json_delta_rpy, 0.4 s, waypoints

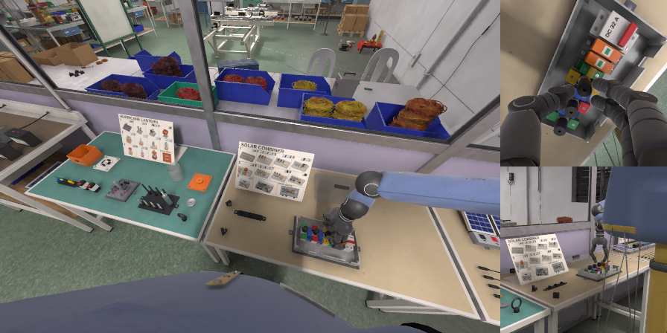R 484 -285 98, -1 0 -100, -91 -42 1, 25, tips 0 -25 177, 15 23 178, -15 23 178. Base. Camera 131 11 906, 62 16 -77, 24 -97 -1

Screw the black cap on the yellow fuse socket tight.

{"arm": {"position": {"x": -0.3, "y": 0.2, "z": -0.1}, "rotation": {"roll": 0.4, "pitch": -0.2, "yaw": 43.4}, "index": {"index_x": 0.0, "index_y": -1.1, "index_z": -0.1}, "middle": {"middle_x": 0.0, "middle_y": -0.5, "middle_z": 0.9}}}
